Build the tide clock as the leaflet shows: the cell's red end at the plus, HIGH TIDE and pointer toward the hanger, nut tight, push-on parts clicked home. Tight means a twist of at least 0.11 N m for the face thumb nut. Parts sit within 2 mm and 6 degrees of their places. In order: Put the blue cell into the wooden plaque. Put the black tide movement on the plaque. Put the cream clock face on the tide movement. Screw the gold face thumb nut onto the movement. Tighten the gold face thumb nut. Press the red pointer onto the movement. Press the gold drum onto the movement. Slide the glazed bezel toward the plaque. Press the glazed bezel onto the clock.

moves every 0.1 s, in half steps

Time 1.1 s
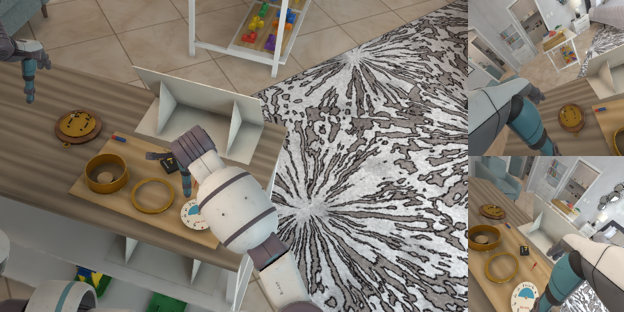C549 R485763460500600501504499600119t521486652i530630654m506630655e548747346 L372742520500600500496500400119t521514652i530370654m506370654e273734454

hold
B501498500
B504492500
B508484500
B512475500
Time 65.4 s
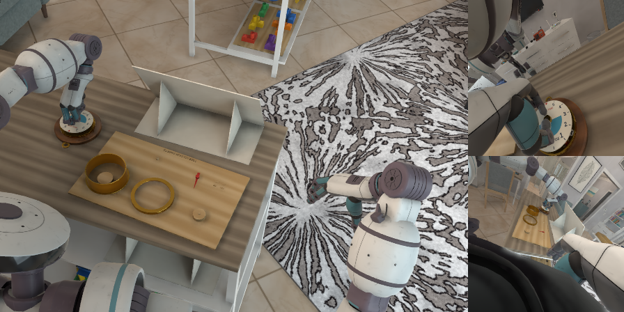C549 R580765430499600501426499568119t521486652i530630654m506630654e572789345 L382810548501600495517504598005t525461634i527427636m509445578e348738478

L497502501t499504500i499493500m500501507
Lt499502500m500499509
Lt499500500i500498500m500500508
Lm500500507
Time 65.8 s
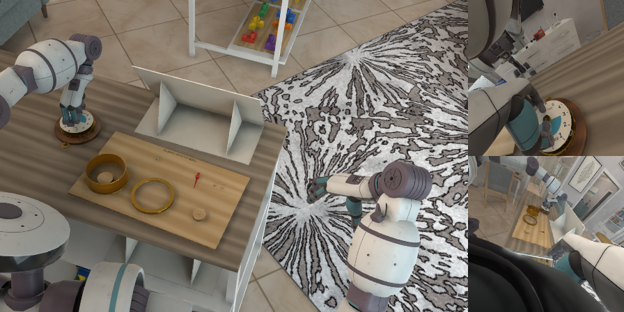C549 R580765430499600501426499568119t521486652i530630654m506630654e572789345 L382810548500600496517504598010t524464634i526421636m509445589e348738478

L500500500499484502500i500500499m500501505
L499500502497460501500
L499502502497430501500e444538505
L497502503498406499500m500500501
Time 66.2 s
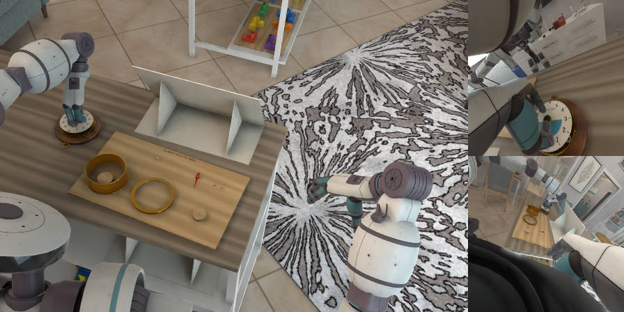C549 R580765430499600501426499568119t521486652i530630654m506630654e572789345 L383810548500600495483505598010t524463634i526421635m509446592e344741478

L495504502499392497500e366522489
L496498505501386496500e337526475
L497498501501384496500e320544464
L497496503501384496500
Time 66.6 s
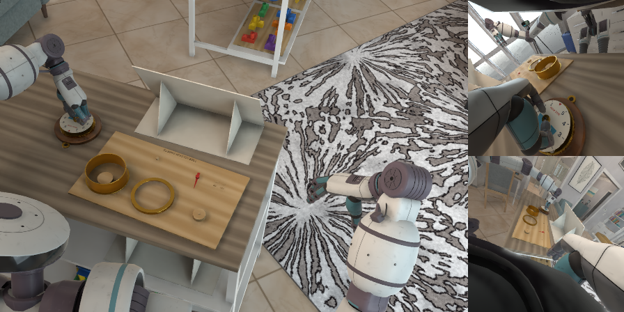C549 R580765430499600501426499568119t521486652i530630654m506630654e572789345 L382811549502600496425504566010t524463634i526420635m509446593e315747475

L494496504502384494500
L495494502502384494500
L494496498502390494500e384460430
L496496499505402493500e418436437
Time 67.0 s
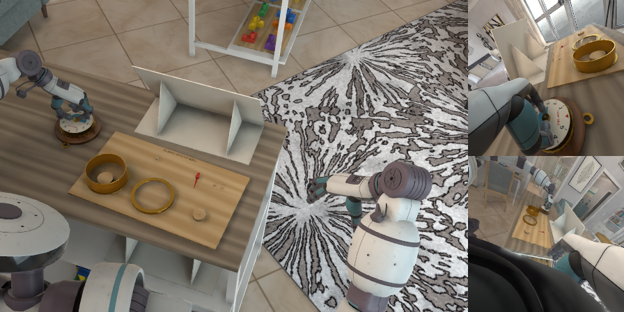C549 R580765430499600501426499568119t521486652i530630654m506630654e572790345 L381811550503600498400503493010t524463634i526420635m509446593e289743462

L498496499504412495500
L498502499503422497500
L498500499503432497500e507398466
L498500499503438499500
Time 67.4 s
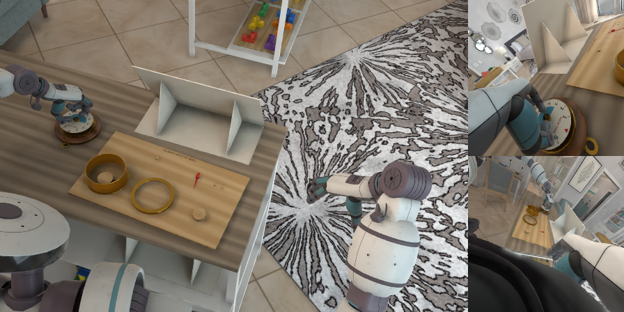C549 R580765430499600501426499568119t521486652i530630654m506630654e572790345 L381811550504600502419504441010t524463634i526420635m509446593e284726454

L499498497502442501500
L497498497502448501500
L496498499504456501500e574404482
L496498499502460501500e548444489
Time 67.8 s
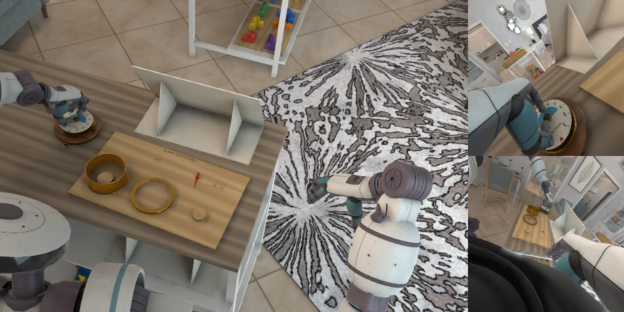C549 R581765430499600500426499568119t521486652i530630654m506630654e572789345 L380810550503600504448505415010t524463634i526420635m509446593e298703450

L496500499501460503500e527472496
L496500499501460503500e522480498
L500500500501456503500e516496504
L503500499500442500500e503518514
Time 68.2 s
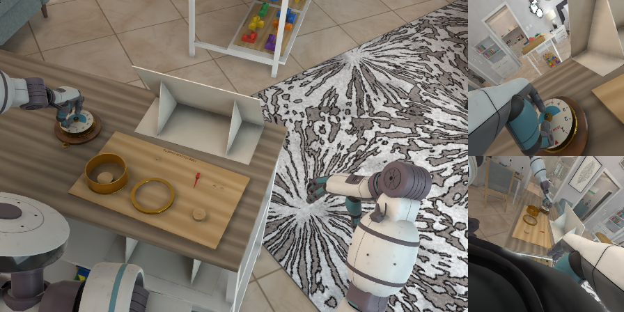C549 R580765430499600501426499568119t521486652i530630654m506630654e572790345 L380810549502600504476504403010t524463634i526420635m509446593e302700450

L503500499502428501500e500536526
L501500498501418503500e514540534
L501502498501410503500e526556547
L503500497499402502500e534576559
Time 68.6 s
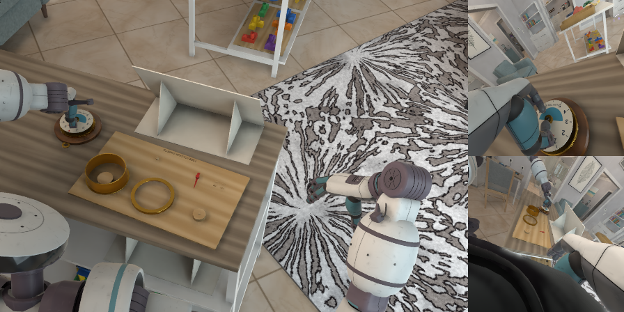C549 R580765430499600501426499568119t521486652i530630654m506630654e572790345 L379810549500600505526505403010t524463634i526420635m509446593e303708456

L504502495499396504500e562566561
L504504495499392504500
L506500496499388504500e618522550
L507500494497386503500
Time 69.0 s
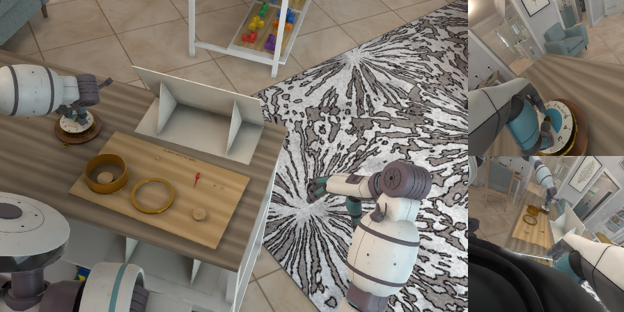C549 R580765431500600500426499568119t521486652i530630654m506630654e572789345 L379810548498600504584504446010t523464634i526420635m509446593e317718467

L508500497497384503500t501499499e613538541
L508504497495384502500
L507502499495386502500e592556533
L507506499495390502500t500499500i500501500
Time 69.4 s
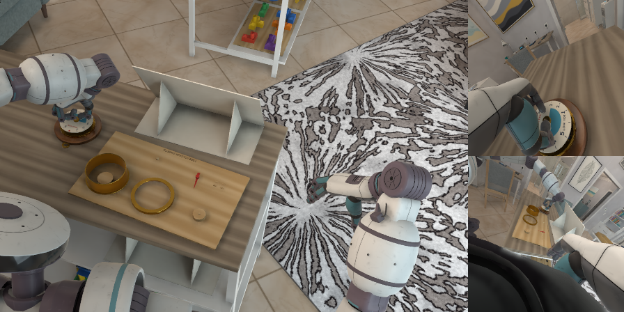C549 R580765431500600500426499568119t521486652i530630654m506630654e572790345 L381811548497600499594504533010t524463633i526420635m509446593e336727474

L507502499497406503500t500496500i501505500e561554520
L505504498497428501500t500501500e549532513
L503500499498458499500i501505500
Li500505500
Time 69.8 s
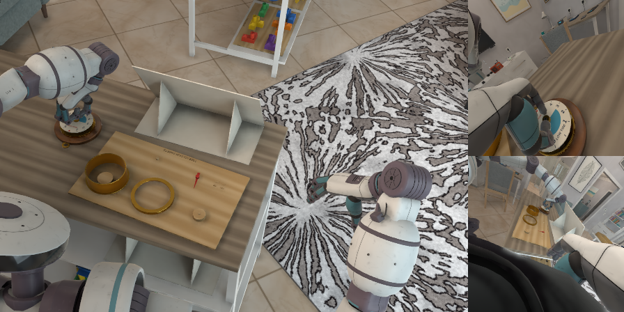C549 R580765431500600501426499568119t521486652i530630654m506630654e572789345 L381811548497600497572505569007t524463633i527425635m509446593e345734477

hold
L500500500498504499500i500505500
L500500500498526499500i501505500e499478493
L498502499500552500500t500499500i500501500
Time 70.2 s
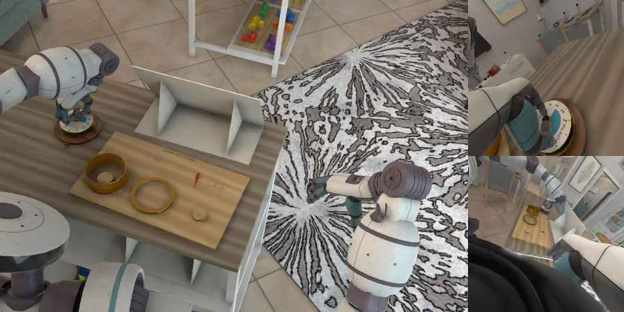C549 R580765431499600500426499568119t521486652i530630654m506630654e572789345 L381811547497600496579505561006t524464633i527430636m509446593e345733476

L498500499500582500500t500496499i500503498m500500498
L496500500500602500500t500494498i500504497m500501496
L496500500500614500500t500497499i500502498e415458476
L493502501503618499500t500495499i501505498m500500496
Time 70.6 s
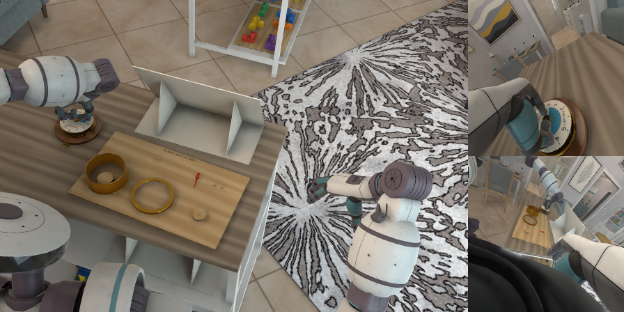C549 R580765430499600501426499568119t521486652i530630654m506630654e572790345 L380811548495600499600505495004t524462633i527429635m509447589e335724473

L495502502503618499500m500500496e378484470
L495502502501618498500t500494499i501506498e360520472
L497502503501616498500t500493498i501506497m500500497
L494504504501616496500
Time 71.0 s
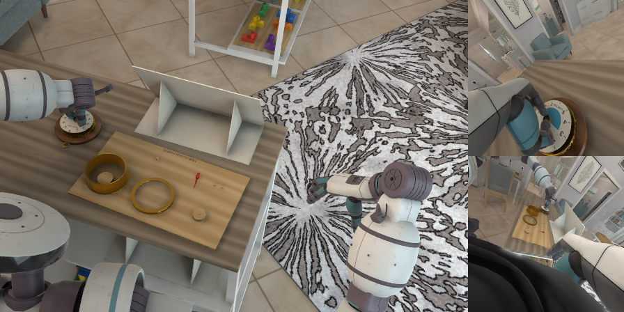C549 R580765430499600501426499568119t521486652i530630654m506630654e572790345 L380811549496600503565505424003t524462634i527429636m509446585e310724467

L497504503501618496500t500493497i501508496m500499497e370518448
L497504501501616498500
L497504501501604496500t501492496i502509495m500499497e400530453
L497504501500590496500
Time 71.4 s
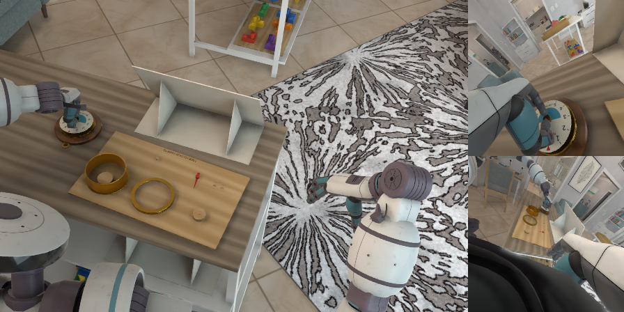C549 R580765430499600501426499568119t521486652i530630654m506630654e572790345 L380811549498600505502505400004t525461633i527429636m509445582e288728457

L497504501500580496500t500491496m500499497
L499504502500572496500e457526478
L499502502500566496500
L499502502499562497500
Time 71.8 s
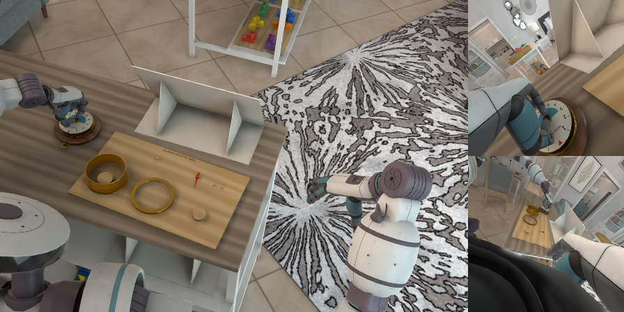C549 R580765430499600501426499568119t521486652i530630654m506630654e572790345 L380811550502600505448505415004t525461633i527429636m509444580e280733453

L499502502499562497500
L499502502499562497500e481586510
L499502502499562497500e491598516
L499502502497562497500
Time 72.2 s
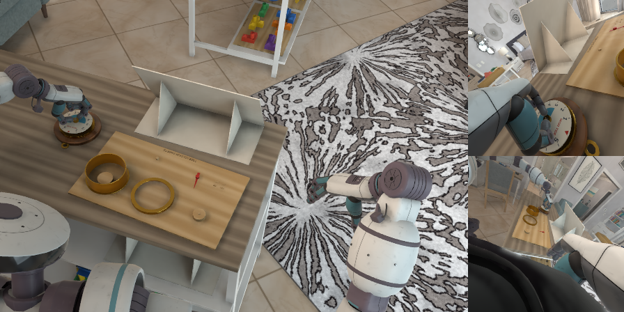C549 R580765430499600501426499568119t521486652i530630654m506630654e572790345 L381811550503600504420505440004t525461633i527429636m509444580e277747455

L501502503496568499500
L502502501498576499500
L504502501498582499500e560546544
L502502501498592499500
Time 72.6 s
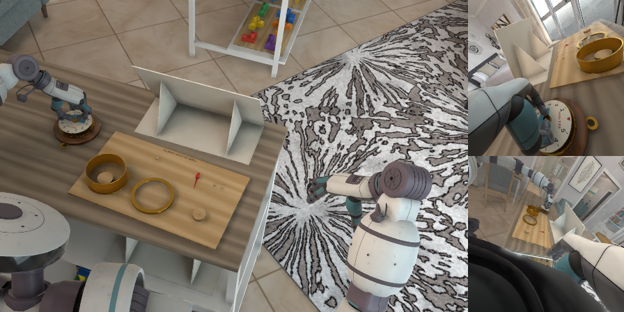C549 R580765430499600501426499568119t521486652i530630654m506630654e572790345 L381811550505600502401505487004t525461633i527429636m509444580e284759461

L504502500497604501500e614522565
L505504498496612500500
L507500499497616503500e654498562
L505502498497610503500
